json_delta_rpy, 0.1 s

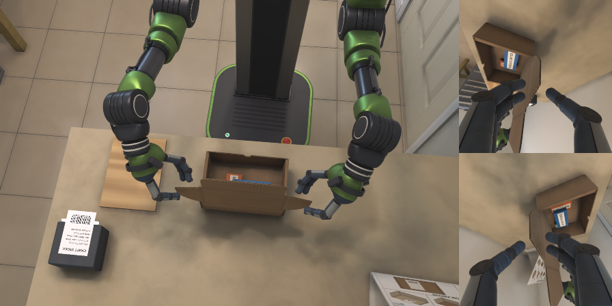R 652 -164 195, 17 59 -79, -96 29 1, 32, tips 0 -25 146, 12 24 147, -12 24 147. L 647 142 195, 18 -59 -79, 95 31 -1, 32, tips 0 25 146, 12 -24 147, -12 -24 147. Base. Camera 947 14 1193, -37 -7 -93, -13 99 -2

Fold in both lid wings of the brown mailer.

{"right": {"position": {"x": 0.1, "y": 1.4, "z": -1.2}}, "left": {"position": {"x": 0.0, "y": -0.8, "z": -1.5}}}
